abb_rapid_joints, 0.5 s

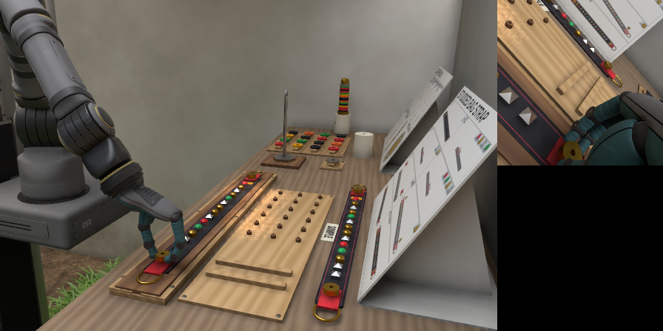R joints 68 21 34 115 34 22 -71, 451 -201 815, 0 0 -100, 100 6 0, 15, tips 13 25 104, 20 52 105, 5 52 105. Torso joints 433. Base. Camera 778 -741 1140, -32 91 -28, 94 33 1
MoveAbsJ [68.1,21.2,33.9,115.4,34.1,22.2,-71.2], vmax, fine, tool0;
g_MoveTo 14.5;
Set_thumb [12.7,24.6,104.4];
Set_index [20.5,51.5,105.4];
Set_middle [5.2,52.0,105.1];
Set_torso [432.5];
Set_base [0.0,0.0,0.0];

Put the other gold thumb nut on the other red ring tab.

MoveAbsJ [10.9,13.6,-18.1,122.7,8.7,7.8,-3.2], vmax, fine, tool0;
g_MoveTo 0.0;
Set_thumb [15.8,43.6,98.1];
Set_index [18.2,41.1,101.8];
Set_middle [5.5,44.0,102.2];
Set_base [-0.1,0.0,0.0];
